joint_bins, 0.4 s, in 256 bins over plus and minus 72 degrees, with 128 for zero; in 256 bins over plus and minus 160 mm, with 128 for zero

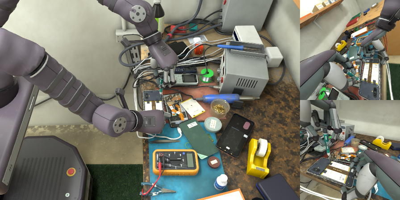R joints -41 49 -32 116 -33 -27 65, 637 15 796, 5 50 -87, 100 1 6, 41, tips 15 2 134, 15 81 135, 7 35 80, -9 32 70, -22 32 62. L joints 0 35 10 88 6 32 -49, 671 111 880, 2 -7 -100, -66 75 -6, 3, tips 15 -33 139, 24 -49 140, 7 -54 141, -9 -29 61, -22 -33 54. Torso joints 422. Camera 605 -506 1549, 3 63 -78, 100 -4 1

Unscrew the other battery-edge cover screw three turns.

128 128 128 128 128 128 128 92 128 128 128 128 128 128 128 128 128 128 128 128 128 128 128 104 125 102 139 123 110 161 0 128 128 128 128 128 128 128 128 128 128 128 128 128 128 128 128
